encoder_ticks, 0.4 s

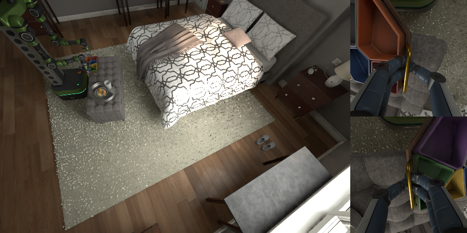R joints -11 -6 103 -25 -101 -83, 421 -168 535, 0 26 -97, 0 97 26, 0, tips 0 -1 143, 12 1 144, -12 -1 145. L joints -10 -6 103 -25 -101 -84, 421 171 536, 0 -26 -97, 0 97 -26, 0, tips 0 1 143, 12 0 144, -12 2 145. Torso joints 389. Base. Camera 1119 -1935 2152, 19 45 -87, 97 -23 9
1927,1984,3219,1763,897,1100,0,0,-1,143,12,1,144,-12,-1,145,1932,1983,3222,1761,901,1092,0,0,1,143,12,0,144,-12,2,145,389,0,0,2048

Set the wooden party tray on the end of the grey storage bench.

1936,2007,3203,1762,895,1089,0,0,26,124,12,-18,132,-12,-22,131,1933,2007,3203,1761,897,1089,0,0,-25,124,12,19,132,-12,23,130,390,0,0,2048
